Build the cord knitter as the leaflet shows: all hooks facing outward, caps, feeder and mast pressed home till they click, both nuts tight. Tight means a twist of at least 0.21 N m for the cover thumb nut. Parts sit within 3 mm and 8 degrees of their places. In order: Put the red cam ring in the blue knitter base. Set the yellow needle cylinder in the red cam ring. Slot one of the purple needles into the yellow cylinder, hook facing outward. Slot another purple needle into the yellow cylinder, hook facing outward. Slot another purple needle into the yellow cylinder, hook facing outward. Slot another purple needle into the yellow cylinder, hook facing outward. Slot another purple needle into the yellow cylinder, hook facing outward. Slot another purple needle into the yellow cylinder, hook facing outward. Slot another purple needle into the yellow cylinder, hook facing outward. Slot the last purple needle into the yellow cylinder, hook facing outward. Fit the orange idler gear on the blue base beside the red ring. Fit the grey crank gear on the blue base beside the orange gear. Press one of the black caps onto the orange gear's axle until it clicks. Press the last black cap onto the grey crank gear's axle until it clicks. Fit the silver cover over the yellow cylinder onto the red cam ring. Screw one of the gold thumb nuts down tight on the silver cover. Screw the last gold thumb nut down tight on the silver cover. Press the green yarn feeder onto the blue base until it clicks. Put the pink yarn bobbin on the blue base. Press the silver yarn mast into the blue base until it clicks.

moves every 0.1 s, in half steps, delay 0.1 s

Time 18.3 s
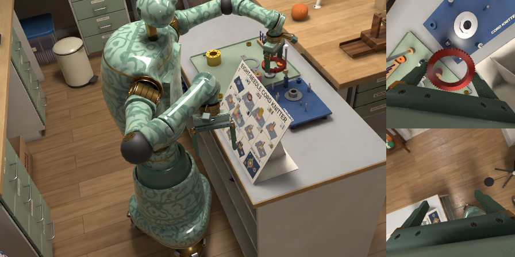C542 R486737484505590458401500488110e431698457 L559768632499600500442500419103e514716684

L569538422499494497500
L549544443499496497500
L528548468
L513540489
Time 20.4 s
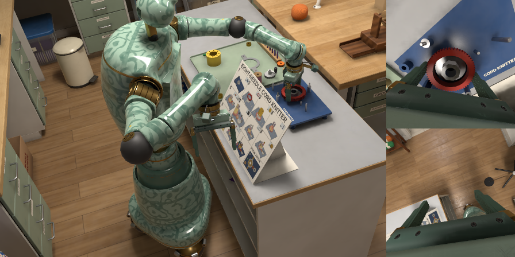C542 R486737484505591458401500488110e431698457 L573792616501600500446500416103e519729663

hold
hold
L500506500502502501500
L500512500
L498512499
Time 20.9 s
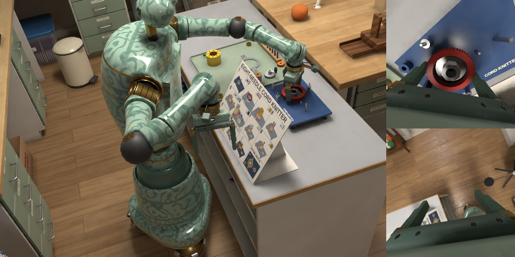C542 R486737484505591458401500488110e431698457 L573794616500600501445501416103e519730662

L498508499
L500504500
hold
hold
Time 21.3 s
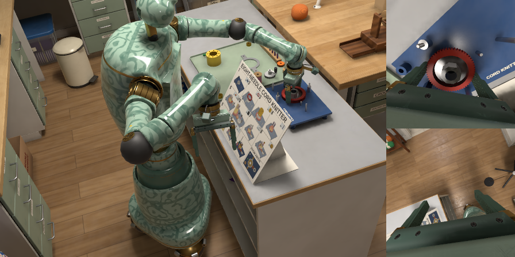C542 R486737484505591458401500488110e431698457 L573795615500600501445501417103e519730662

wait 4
L497496501
hold
hold
L500500500
hold
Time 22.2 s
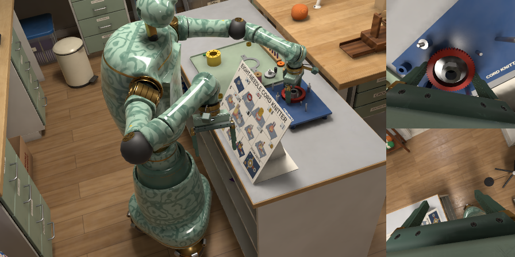C542 R486737484505591458401500488110e431698457 L573795616500600501445501416103e519730662

L498502499
L497502501
hold
hold
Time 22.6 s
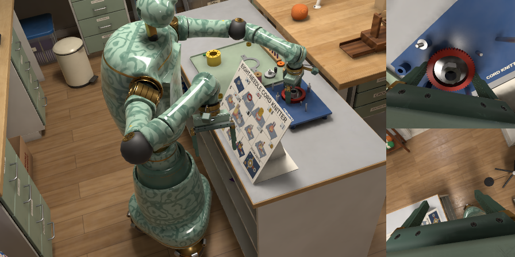C542 R486737484505591458401500488110e431698457 L573795616500600501445501416103e519731662

L500500500
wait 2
L500500500500500500510
hold
L497498501
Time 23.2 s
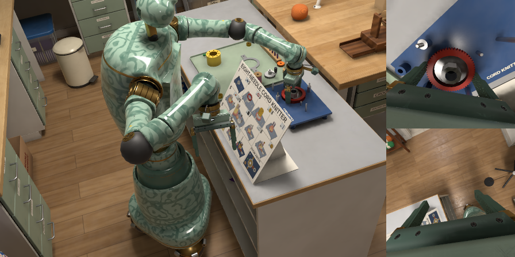C542 R486737484505591458401500488110e431698457 L573796616500600501445501416110e519731662

L497498501
hold
hold
L499476502
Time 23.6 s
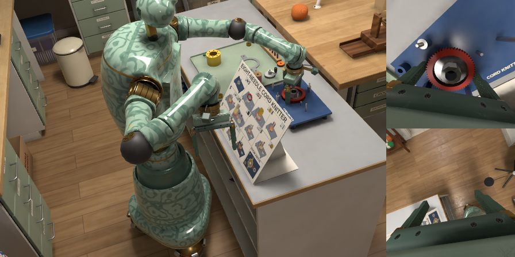C542 R486737484505591458401500488110e431698457 L573795616500600501445501416110e519731662

L497450505
L491442527
L481446553
L469452581
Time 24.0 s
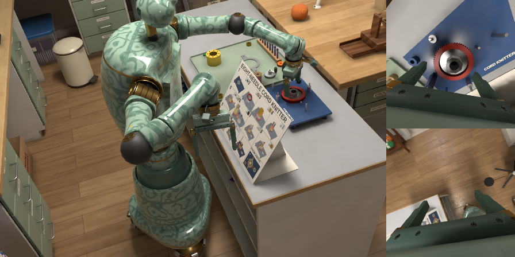C542 R486737484505591458401500488110e431698457 L571784621500600501445501416110e518725671

L456460599499498502500
L447470608501496503500
L440478607502496501480
L434486605502496501500
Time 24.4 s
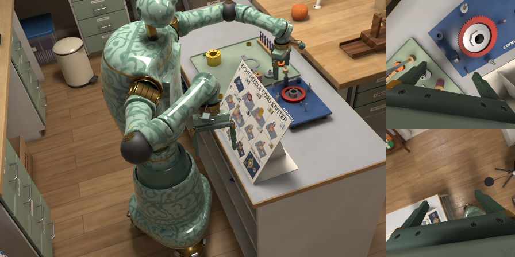C542 R486737484505591458401500488110e431698457 L560777644501600501447501415103e508721695

L431490603499496502500
L427494601499496502500
L421496600501496503500
L418498598501496503500
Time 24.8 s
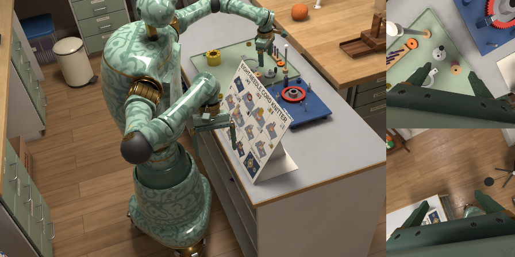C542 R486737484505591458401500488110e431698457 L544775666501600500450501414090e490719715

L417500591501496503500
L411504589501496503500
L408506587501496503500
L405508584
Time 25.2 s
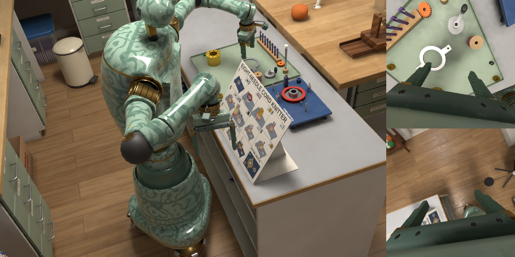C542 R486737484505591458401500488110e431698457 L525776686500600500452501412090e466717728

L404510578500496500500
L401514574e371484515
L399516571501496503500
L400520565
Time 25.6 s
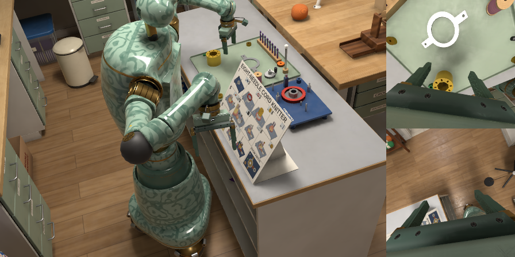C542 R486736484505591458401500488110e431698457 L504779702501600500454500411090e438713731

L407526557
L430528538e419498483
L456526521500498500500
L481516510
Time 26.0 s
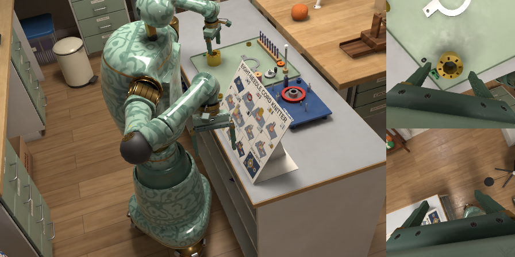C542 R486737484505591458401500488110e431698457 L488785711500600500455500411090e420712728

hold
hold
hold
hold
L499518502
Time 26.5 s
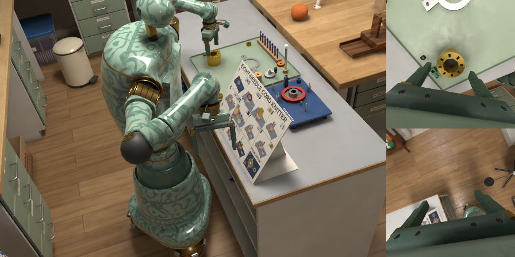C542 R486737484505591458401500488110e431698457 L488785712500600500455500410090e420712728

L500536500501500503500
L500544500
L500544500e509512505
L498534499
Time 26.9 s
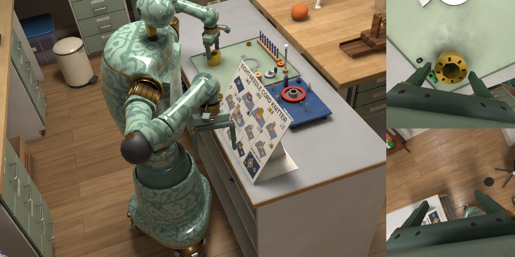C542 R486737484505591458401500488110e431698457 L488795712499600501456500410090e423714729

L500524500
L500514500
hold
hold
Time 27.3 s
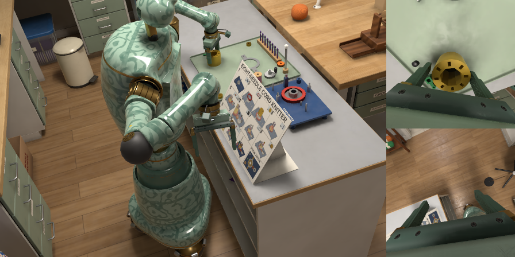C542 R486737484505591458401500488110e431698457 L488798712499600501455500410090e424714729

L498498499500500500481
hold
hold
hold
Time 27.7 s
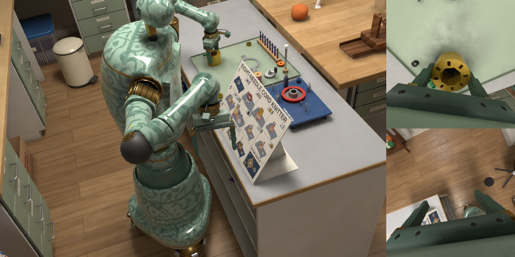C542 R486737484505591458401500488110e431698457 L488798712499600501455500411075e424714729

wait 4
L505480496500500500492
L512458486500502500500
L529450466500504500500
L549448443500504500500
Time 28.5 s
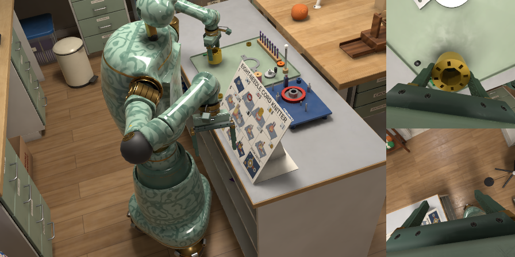C542 R486736484505590458401500488110e431698457 L491791708499600501454500411075e427713730

L565450427500506500500e586510511
L572452419500508500500e603516506
L575454414500510500500
L576458412500510500500
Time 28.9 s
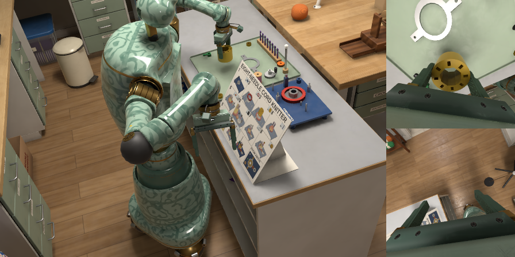C542 R486737484505590458401500488110e431698457 L507780690499600501449501414075e449715731

L576462412498510499500
L578464413498510499500
L579466412500512500500e620498456
L577468411500512500500e615492444
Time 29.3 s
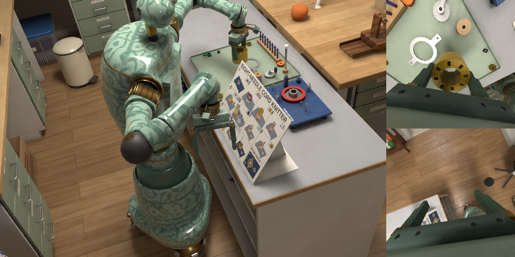C542 R486736484505590458401500488110e431698457 L524773671498600501442500418075e476717724

L578470409499512497500
L577474411499512497500
L579476412500512500500
L580480410498512499500
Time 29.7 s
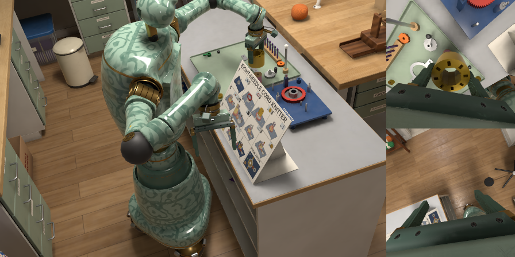C542 R486736484505590458401500488110e431698457 L542767651498600502435500424075e499714707

L580486410499512497500
L580490410499510497500
L582498411499508497500
L581510413499508497500
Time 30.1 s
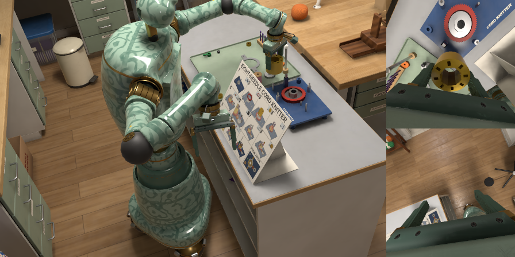C542 R486736484505590458401500488110e431698457 L559765630498600502429500429075e514714685

L570526423499508497500
L557540438499506497500
L538550462499504497500
L521550484
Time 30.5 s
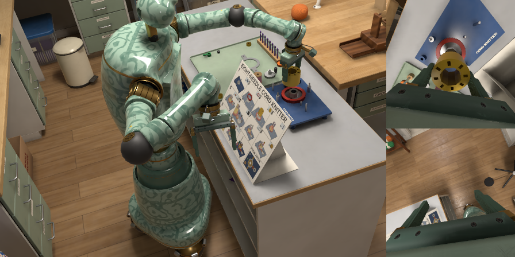C542 R486737484505591458401500488110e431698457 L572773616498600502426500433075e520719664

L508542498
L501532503
L500516504
hold
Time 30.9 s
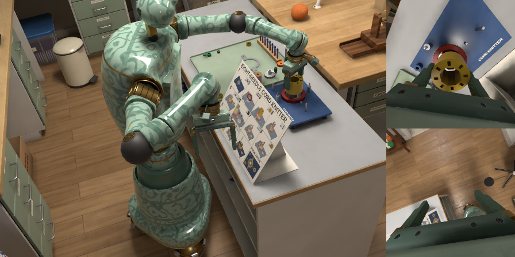C542 R486737484505591458401500488110e431698457 L573780615499600502426500433075e520723663

hold
hold
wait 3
L500506500
L500512500501500498500
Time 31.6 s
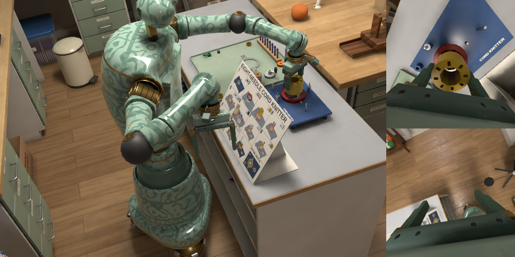C542 R486737484505591458401500488110e431698457 L573780616499600502426500433075e520724663

L498512499
L497508501
L499504502
hold
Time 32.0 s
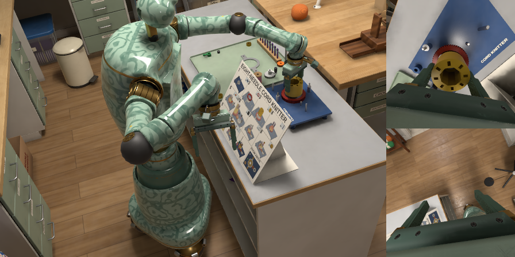C542 R486737484505591458401500488110e431698457 L573783615500600502426501433075e520725663

hold
L497510501
L497522501
L500522500
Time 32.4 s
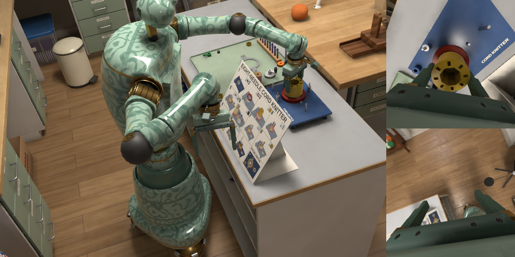C542 R486737484505591458401500488110e431698457 L573785615500600502426501433075e519726663

L500512500
L500504500
hold
hold
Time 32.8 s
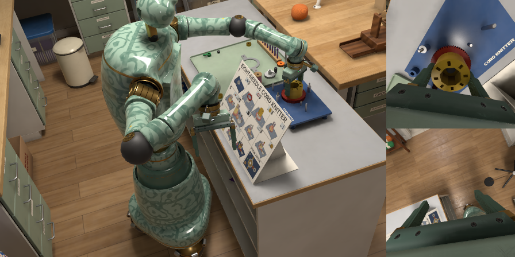C542 R486737484505591458401500488110e431698457 L573788616499600502426501433075e519727662

hold
L499502502500500500510
L499502502500500500509
hold
L498498499
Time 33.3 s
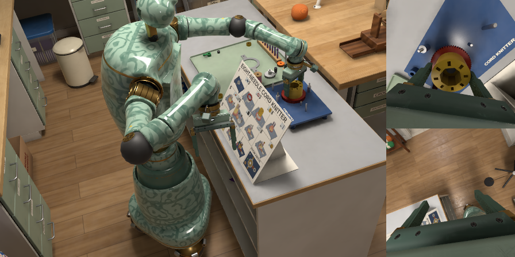C542 R486737484505591458401500488110e431698457 L573788616499600502426501433084e519728663

hold
hold
hold
L500474500
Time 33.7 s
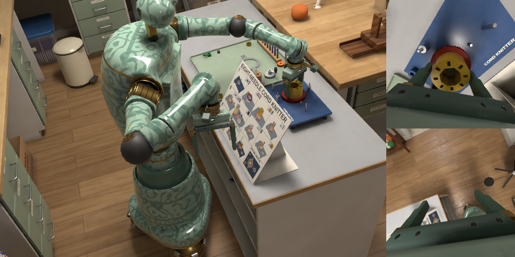C542 R486737484505591458401500488110e431698457 L573788616499600502426501433084e519728663

L499448502
L498434508500498500500
L495430520500494500500
L491430548500488500500
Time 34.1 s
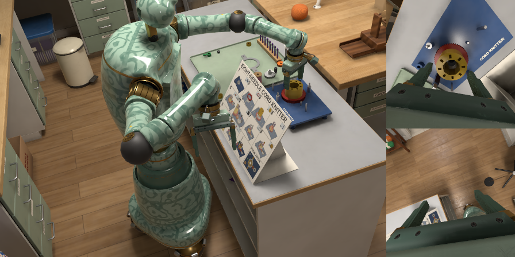C542 R486737484505591458401500488110e431698457 L573775617500600502427501431084e520721666

L488434576500484500500
L484446599499480502500
L482458614499476502500
L481472621500472500500
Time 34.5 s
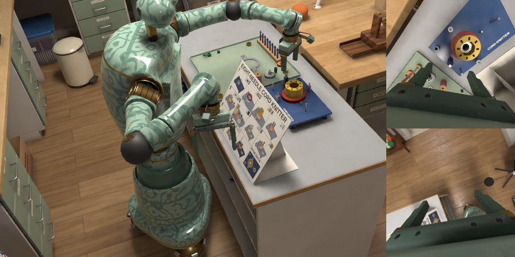C542 R486737484505591458401500488110e431698457 L570763638500600501438501421084e515714684

L480478622500470500460
L481486621499468502460
L481490621499466502460
L481496621502466501472
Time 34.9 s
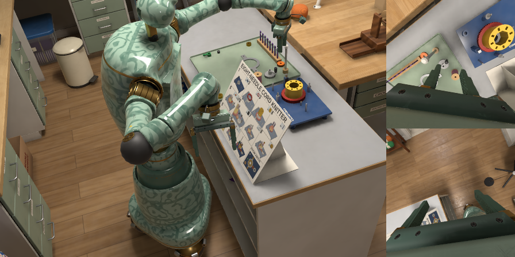C542 R486737484505591458401500488110e431698457 L566760664500600500459500409036e504712701

L480500622502464501500
L481502621500464500500
L482506623500464500500
L482510619500466500500
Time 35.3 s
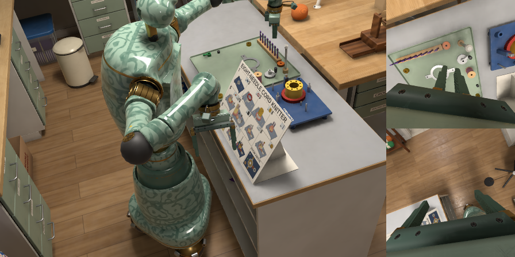C542 R486737484505591458401500488110e431698457 L562760692500600500486500401018e493713713

L482512619500466500500
L481516621500468500500
L482522619502470501500
L482528619502472501500
